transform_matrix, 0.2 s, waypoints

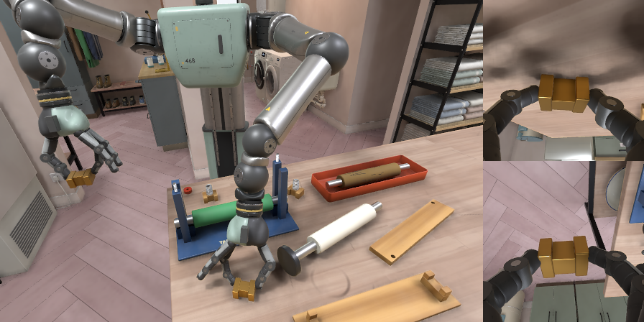R 629 -199 244, 20 8 -98, -37 93 0, 40, tips 0 -30 144, 23 78 145, 0 28 146, -23 78 145. L 731 186 25, 51 -4 -86, 9 100 0, 40, tips 0 30 144, 23 -96 134, 0 -28 146, -23 -96 134. Base. Camera 1071 243 544, -85 -12 -52, -11 99 -5
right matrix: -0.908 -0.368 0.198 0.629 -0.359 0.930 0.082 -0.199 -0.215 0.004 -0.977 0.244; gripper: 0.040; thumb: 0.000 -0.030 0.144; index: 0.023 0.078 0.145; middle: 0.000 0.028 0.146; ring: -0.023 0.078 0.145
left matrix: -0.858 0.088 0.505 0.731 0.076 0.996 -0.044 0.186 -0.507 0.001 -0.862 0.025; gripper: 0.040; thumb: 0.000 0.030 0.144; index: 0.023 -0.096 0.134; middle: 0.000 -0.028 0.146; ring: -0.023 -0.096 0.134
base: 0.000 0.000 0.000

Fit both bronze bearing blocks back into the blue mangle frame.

right matrix: -0.908 -0.368 0.200 0.627 -0.359 0.930 0.082 -0.191 -0.216 0.003 -0.976 0.246; gripper: 0.025; thumb: 0.000 0.000 0.133; index: 0.023 0.077 0.145; middle: 0.000 -0.016 0.124
left matrix: -0.859 0.084 0.505 0.731 0.073 0.996 -0.042 0.185 -0.507 0.000 -0.862 0.034; gripper: 0.025; thumb: 0.000 0.000 0.133; index: 0.023 -0.089 0.139; middle: 0.000 0.015 0.125; ring: -0.023 -0.090 0.139
